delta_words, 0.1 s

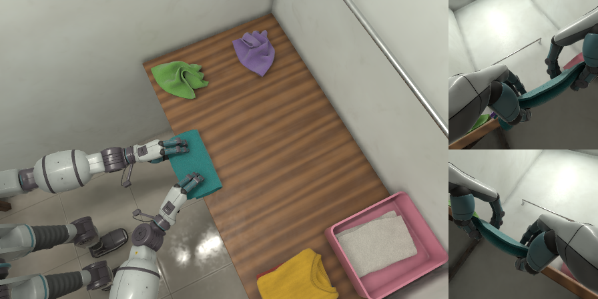R -111 1146 270, 57 54 62, 36 -84 40, 38, tips 22 28 153, 30 87 155, 6 86 155. L -166 1144 390, 82 53 20, -52 85 -13, 38, tips 22 -28 153, 30 -87 154, 6 -85 155. Base. Camera 1148, 0 94 33, 100 0 0

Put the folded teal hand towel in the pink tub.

R left 2 up 3 near 1 tipnear 1 tipleft 1 close 9t500505500i500494500m500494500 L left 2 up 3 tipnear 1 tipleft 1 close 7t500496500i500503500m500506499 B500500500
